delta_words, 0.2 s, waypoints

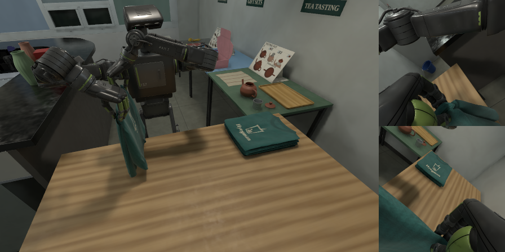R -251 336 491, 0 100 0, 97 0 25, 4, tips 15 28 124, 21 48 125, 3 46 125, -12 47 121, -28 49 110. L -310 336 696, 1 100 -1, 97 -1 25, 4, tips 15 -36 124, 21 -56 124, 6 -53 126, -13 -50 122, -27 -51 109. Base. Camera 1488, -2 63 78, 100 3 0

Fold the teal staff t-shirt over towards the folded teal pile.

R left 1 up 11 near 1 tipaway 0 close 4t504535486i497481490m503492495r500500500l500500500 L up 11 tipaway 0 close 4t504468484i499513494m499511494r500500500l500500500 B500500500
